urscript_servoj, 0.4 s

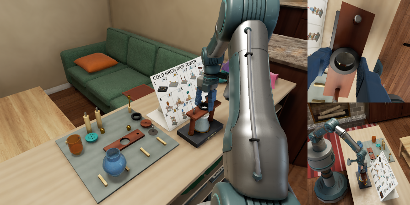R joints 35 44 86 -7 55 -134, 516 -367 167, -12 -4 -99, -96 -23 13, 56. Torso joints 229. Base. Camera -33 223 713, 73 -39 -56, -47 -88 0
servoj([0.6050, 0.7619, 1.4930, -0.1268, 0.9663, -2.3339])
rq_move(96)
set_torso([0.229])
set_base([0.000, 0.000, 0.0000])

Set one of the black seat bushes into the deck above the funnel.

servoj([0.6013, 0.7581, 1.5026, -0.1339, 0.9622, -2.3251])
rq_move(113)
set_base([0.000, 0.000, -0.0001])
